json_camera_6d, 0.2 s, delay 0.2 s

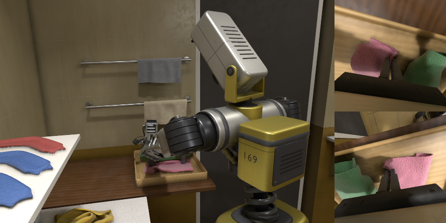R 83 265 1270, -1 98 22, 17 22 -96, 5. L -83 276 1248, -2 98 22, -17 -22 96, 7. Base. Camera 571, -3 -97 -23
{"right": {"position": [0.083, 0.265, 1.270], "rotation": [0.985, -0.024, 0.172, 0.173, 0.218, -0.960], "gripper": 0.005}, "left": {"position": [-0.083, 0.276, 1.248], "rotation": [-0.986, 0.019, -0.168, -0.168, -0.221, 0.961], "gripper": 0.007}, "base": [0.000, 0.000, 0.000]}

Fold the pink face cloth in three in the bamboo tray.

{"right": {"position": [0.086, 0.270, 1.269], "rotation": [0.985, -0.031, 0.170, 0.173, 0.213, -0.962], "gripper": 0.006}, "left": {"position": [-0.084, 0.280, 1.246], "rotation": [-0.985, 0.013, -0.171, -0.170, -0.219, 0.961], "gripper": 0.004}, "base": [0.000, 0.000, 0.000]}
